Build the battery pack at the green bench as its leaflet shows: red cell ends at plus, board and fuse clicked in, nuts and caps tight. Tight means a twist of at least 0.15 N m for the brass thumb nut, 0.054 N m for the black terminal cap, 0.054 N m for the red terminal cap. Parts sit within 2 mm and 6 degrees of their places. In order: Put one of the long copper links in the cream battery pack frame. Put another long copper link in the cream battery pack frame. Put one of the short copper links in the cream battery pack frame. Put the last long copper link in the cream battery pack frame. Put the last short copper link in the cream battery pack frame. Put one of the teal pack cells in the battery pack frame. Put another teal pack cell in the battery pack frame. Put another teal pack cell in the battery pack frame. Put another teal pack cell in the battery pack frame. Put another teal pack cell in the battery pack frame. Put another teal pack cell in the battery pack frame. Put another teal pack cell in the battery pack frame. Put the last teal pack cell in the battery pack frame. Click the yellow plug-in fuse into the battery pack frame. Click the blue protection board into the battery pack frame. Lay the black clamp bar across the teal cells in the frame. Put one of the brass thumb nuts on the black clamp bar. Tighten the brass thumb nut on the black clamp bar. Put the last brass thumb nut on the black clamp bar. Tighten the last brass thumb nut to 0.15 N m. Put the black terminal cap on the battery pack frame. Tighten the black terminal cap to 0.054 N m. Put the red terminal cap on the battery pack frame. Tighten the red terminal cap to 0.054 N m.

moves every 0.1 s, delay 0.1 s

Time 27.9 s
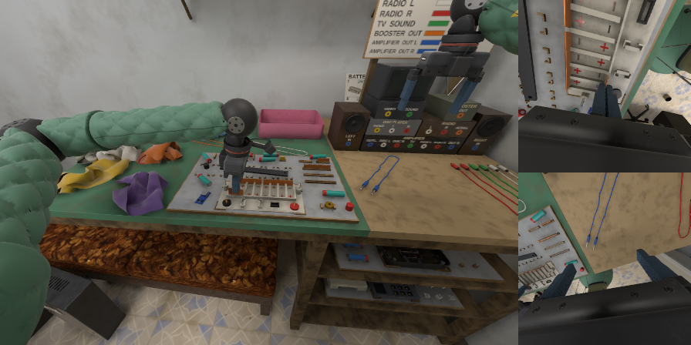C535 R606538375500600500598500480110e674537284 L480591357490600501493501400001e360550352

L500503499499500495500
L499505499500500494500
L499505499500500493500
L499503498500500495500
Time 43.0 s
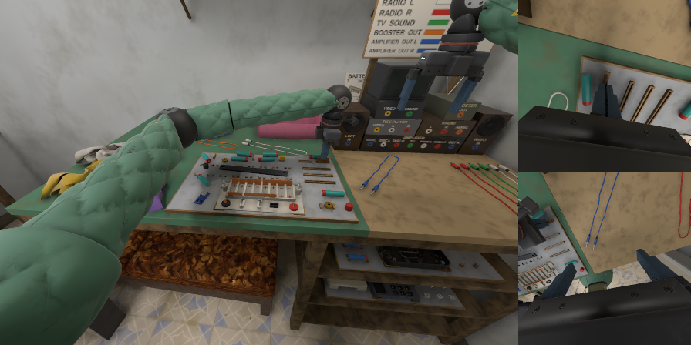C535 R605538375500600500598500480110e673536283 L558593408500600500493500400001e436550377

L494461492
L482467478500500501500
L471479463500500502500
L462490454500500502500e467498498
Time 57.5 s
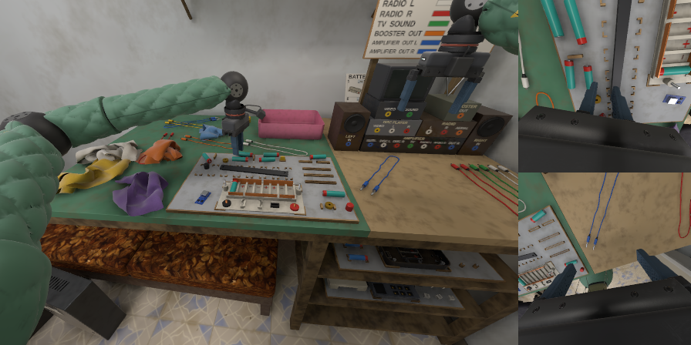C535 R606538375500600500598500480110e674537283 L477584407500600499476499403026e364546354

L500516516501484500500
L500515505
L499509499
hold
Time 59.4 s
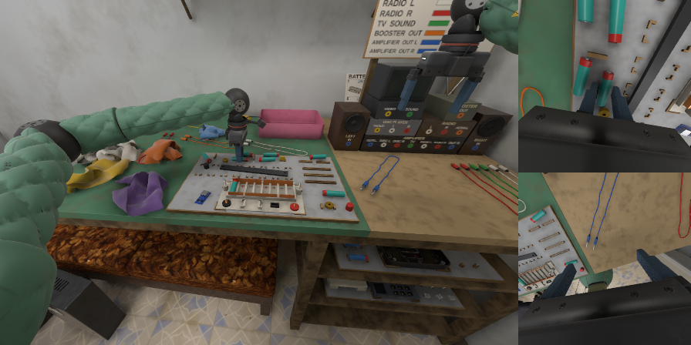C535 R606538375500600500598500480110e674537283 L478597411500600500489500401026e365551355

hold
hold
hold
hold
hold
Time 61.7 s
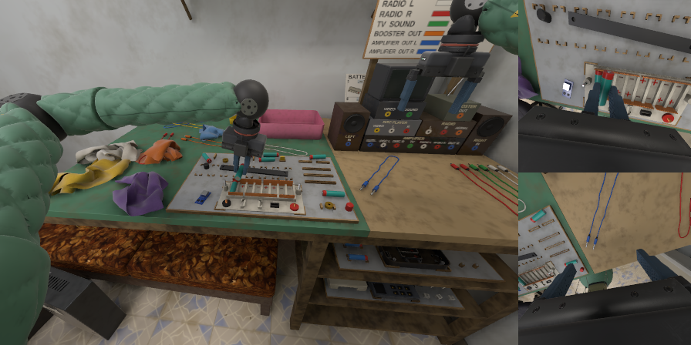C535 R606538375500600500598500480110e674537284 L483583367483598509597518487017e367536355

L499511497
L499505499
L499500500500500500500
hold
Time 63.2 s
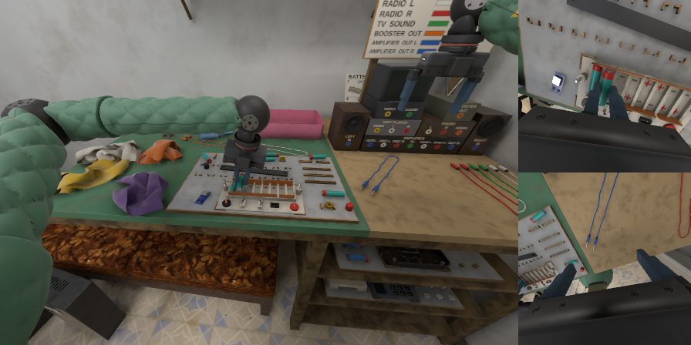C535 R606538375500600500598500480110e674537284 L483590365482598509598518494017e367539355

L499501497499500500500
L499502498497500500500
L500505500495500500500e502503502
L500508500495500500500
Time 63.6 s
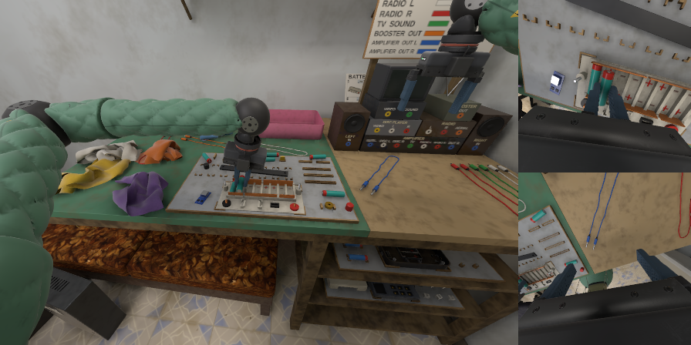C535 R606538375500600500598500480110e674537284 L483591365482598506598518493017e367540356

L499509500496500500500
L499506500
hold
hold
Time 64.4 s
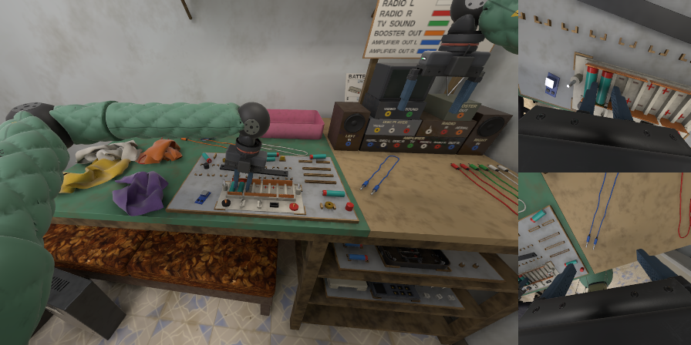C535 R606538375500600500598500480110e674537284 L483594365482598501598518493031e367541356

L498489500500500500505
L498478501
L495471505500498499500
L482476521501492498500
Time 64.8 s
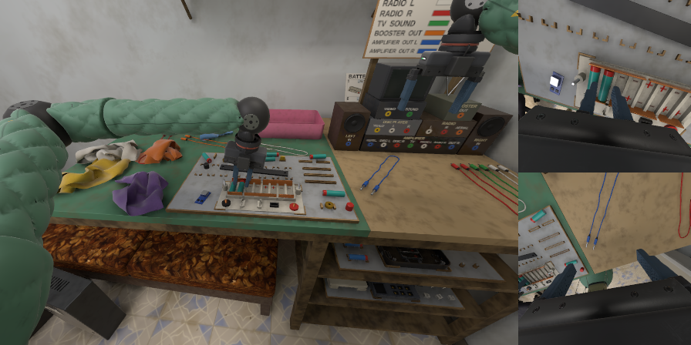C535 R606538375500600500598500480110e674537284 L482588366482598501598518493026e366538355

L468487538502485496500
L460495548503481495500e468508479
L459498549502481494500e472508480
L460498550502481494500e478507483
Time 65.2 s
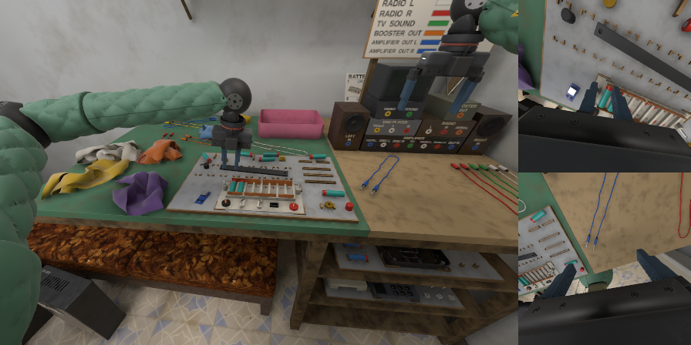C535 R606538375500600500598500480110e674537284 L470583382488599501598512515026e354540346

L459499551502481495500
L460499549502481495500
L460500549501481495500
L467506542501484496500
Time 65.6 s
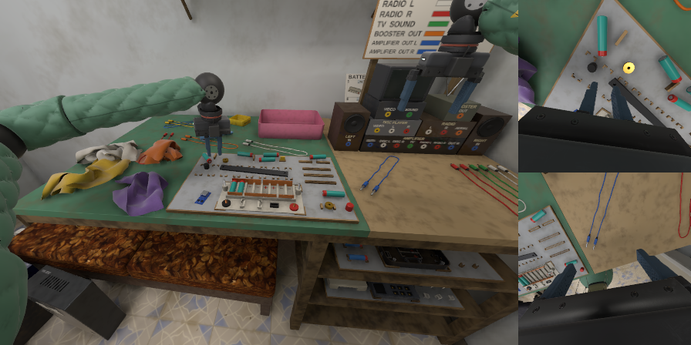C535 R606538375500600500598500480110e674537284 L454584401495600500592505538026e347543340

L475512531501488497500
L487515516501493498500e501505501
L496515505
L501508499
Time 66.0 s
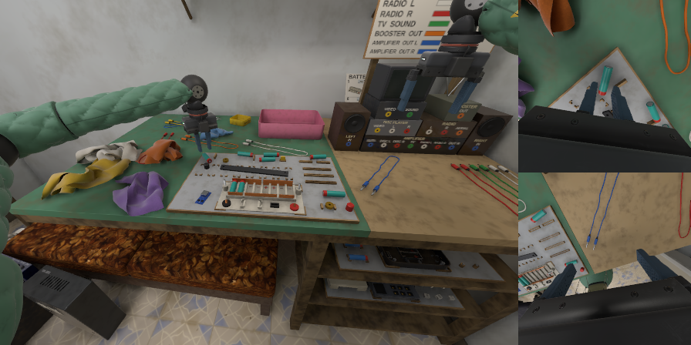C535 R606537375500600500598500480110e674537284 L443589415500600500584500555026e344545337

L501503499
hold
hold
hold
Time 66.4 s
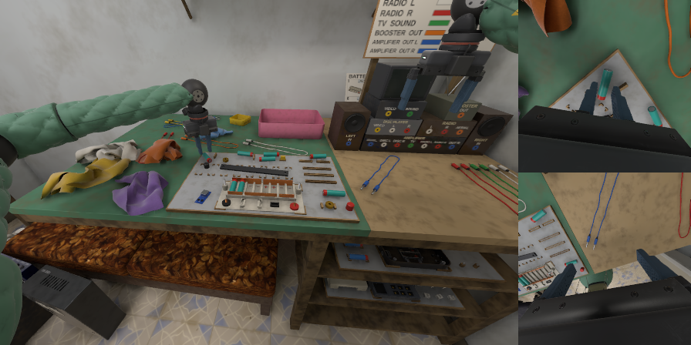C535 R606537375500600500598500480110e674536284 L443591415500600500584500555026e343546337

hold
hold
L501498499
hold
L501498499
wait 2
L500505499
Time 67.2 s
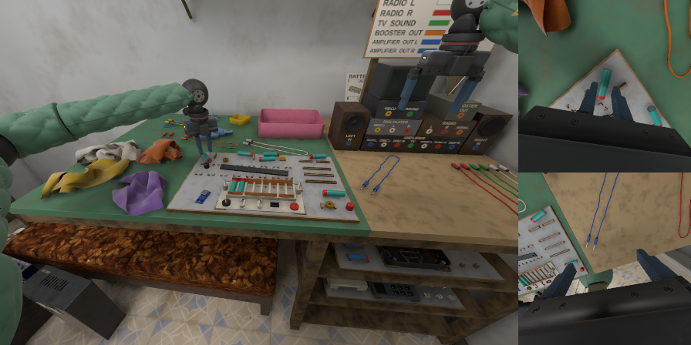C535 R606537375500600500598500480110e674536284 L444590415500600500584500555026e344546337

L500512499
L500513499
L500509499
L501504498
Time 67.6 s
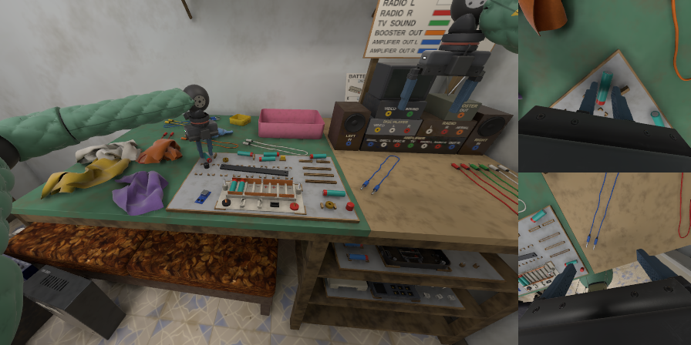C535 R606537375500600500598500480110e674536284 L444595415500600500584500555026e344547337

L501501498
L500499499
L500499499500500500474
hold
hold
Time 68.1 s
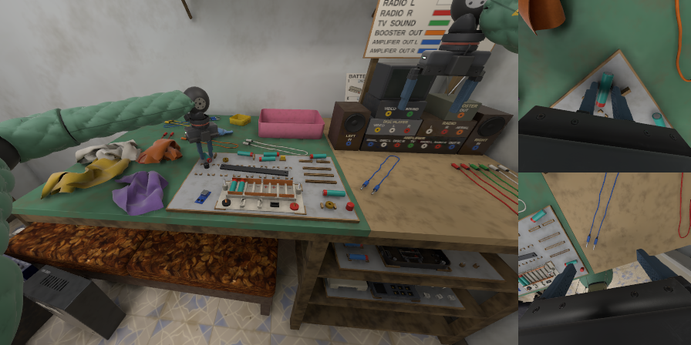C535 R606537375500600500598500480110e674536284 L444596415500600500584500555026e343548337

L500498499
hold
hold
L500489499
L501478498
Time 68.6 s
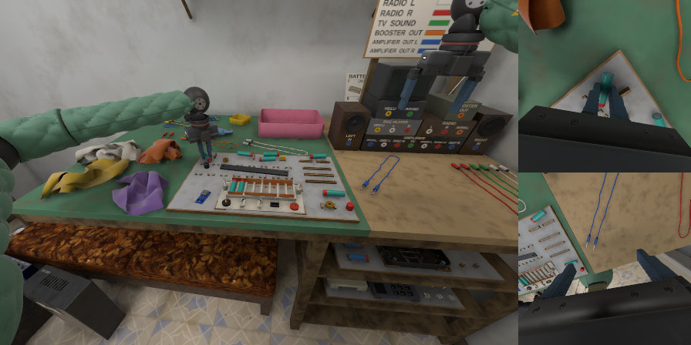C535 R606537375500600500598500480110e674536284 L444596415500600500584500555017e343548337

L505464494500502501500
L511458487501505502500e510484508
L525468473502510503500e512485510
L538485459502515504500e518490515
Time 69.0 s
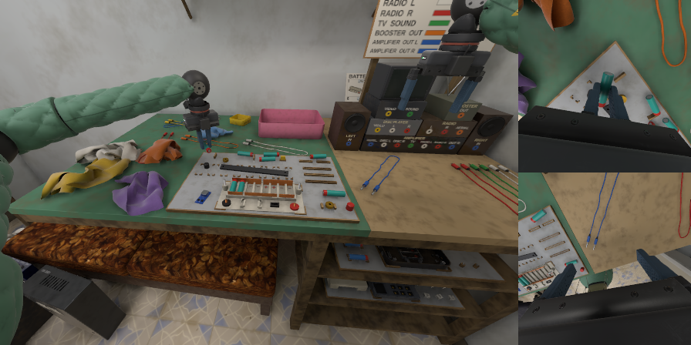C535 R606538375500600500598500480110e674537284 L447582411499600501586500551017e345544338

L545496451501518506500e522493519
L545498450501518506500
L546498450500518505500
L545498451500518505500
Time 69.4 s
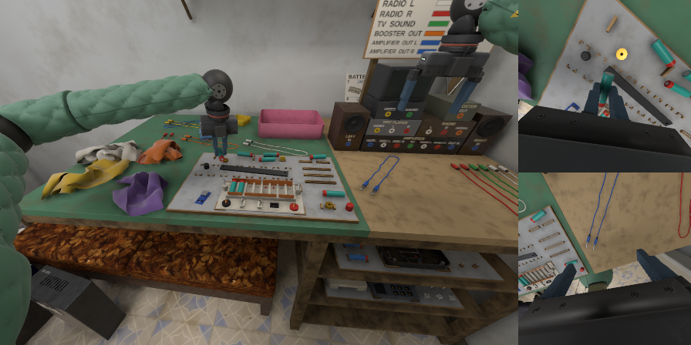C535 R606538375500600500598500480110e674537284 L465581391491599505596507527017e351540344

L545499451500518506500e539491527
L543500452500518506500e543491527
L536506459499515505500e540496524
L527513470499511504500e531502519
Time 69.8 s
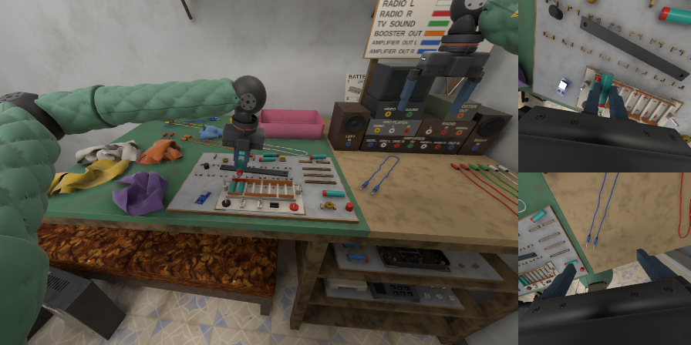C535 R606538375500600500598500480110e674537284 L485582370484598509599517499017e369535356

L515517482
L504516493500502500500
L498510499
hold
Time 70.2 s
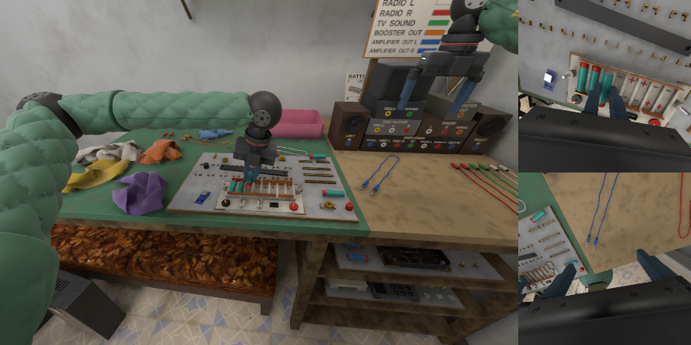C535 R606538375500600500598500480110e674537284 L489588366482598509598518494017e373537359

hold
L500499499
hold
hold
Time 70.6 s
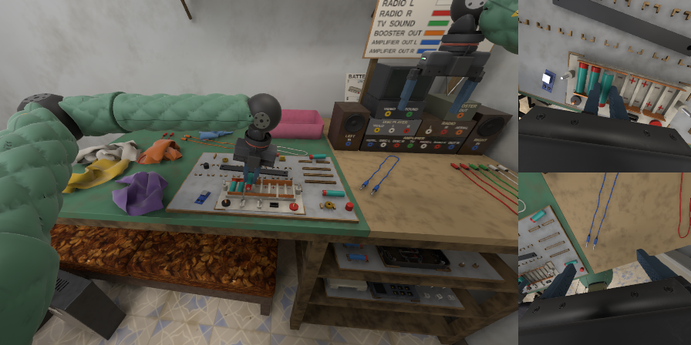C535 R606538375500600500598500480110e674537284 L489589366482598509598518494017e373537359

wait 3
L498499500
L497499500
hold
hold
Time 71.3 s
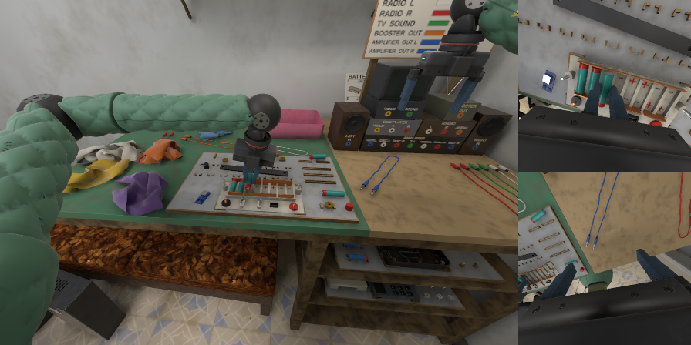C535 R606538375500600500598500480110e674537284 L489589366482598509598518494017e373537359

hold
L499500499
L498501499
L498502499
L498502499
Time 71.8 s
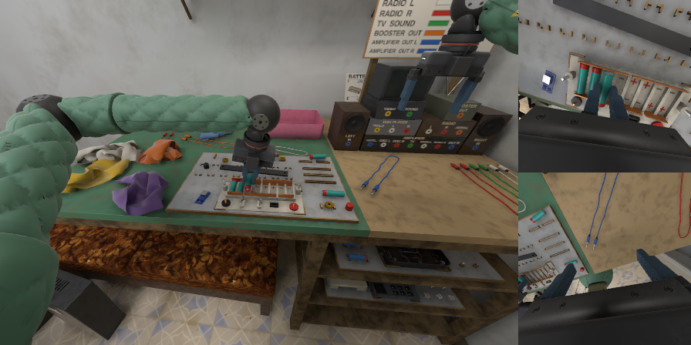C535 R606538375500600500598500480110e674537284 L489589366482598509598518494017e372538359

L499501498
L499501497
L499503498497500500500
L499505499494500500500
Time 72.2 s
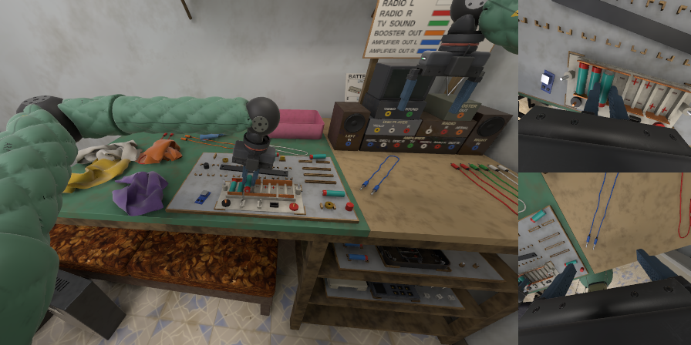C535 R606538375500600500598500480110e674537284 L488590365482598509598518494017e372538359

L499508500494500500500
L499509500496500501500
L499505500
hold
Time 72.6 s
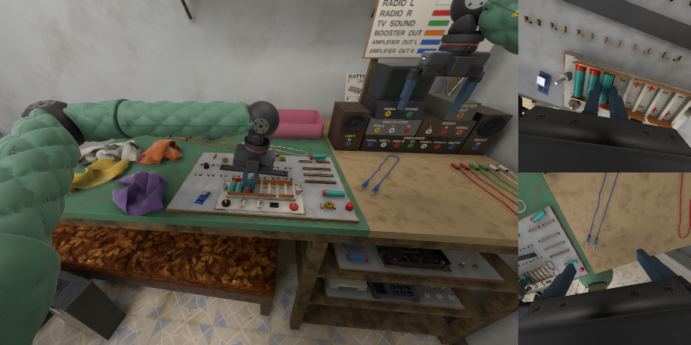C535 R606538375500600500598500480110e674537284 L488594365481598502598519493017e373541359

hold
hold
hold
L500499499500500499515
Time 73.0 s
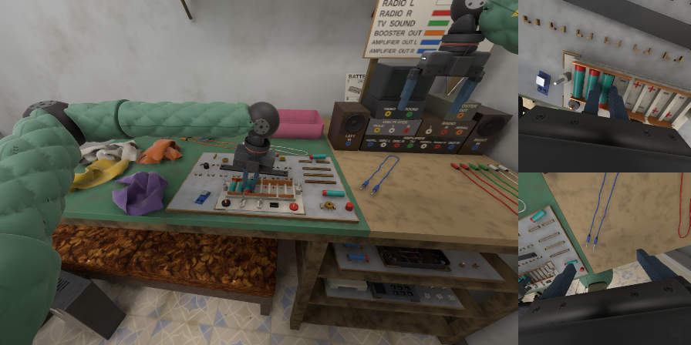C535 R606538375500600500598500480110e674537284 L488594366481598502598519493017e373541359

L500499499500500499504
L499498499500500500500
L498496500
L499490500500500500495
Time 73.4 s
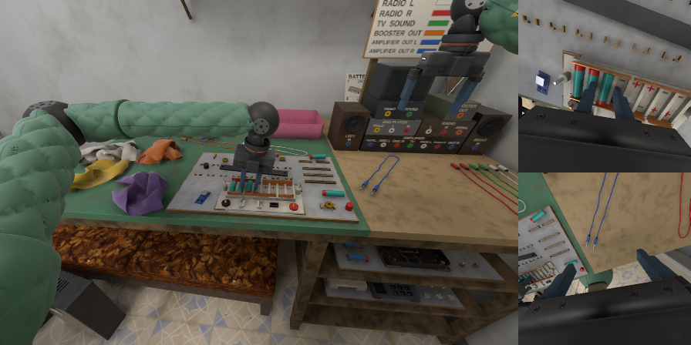C535 R606538375500600500598500480110e674537284 L488594365482598502598518493022e373541359

L499481500
L501475503499504499500e503489500
L506476518497517498500
L511483533495531497500
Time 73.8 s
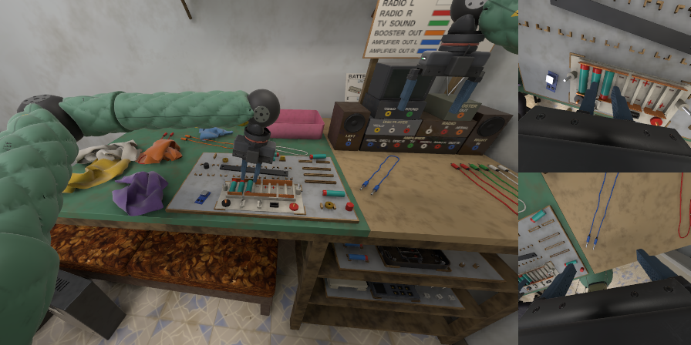C535 R606538375500600500598500480110e674537284 L490585369483599501597517482026e373537359

L514491545494540495500
L516497549494544495500e514511509
L516499550495546495500
L516499549497545494500
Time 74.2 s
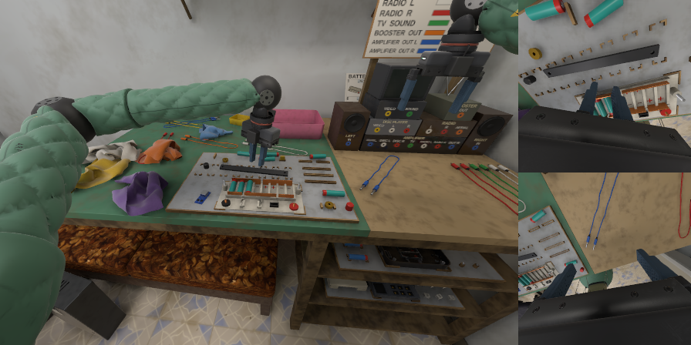C535 R606538375500600500598500480110e674537284 L496583389491600500569507428026e379540362

L516499547498544494500
L515500545499542495500e520509510
L512507537499534496500
L508515524500523497500
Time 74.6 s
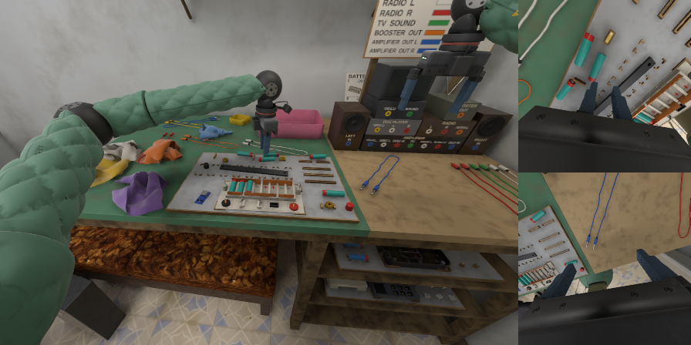C535 R606538375500600500598500480110e674537283 L502584406498600500522500402026e384544365

L503517512501512498500
L500513503
L499507499
L499503499
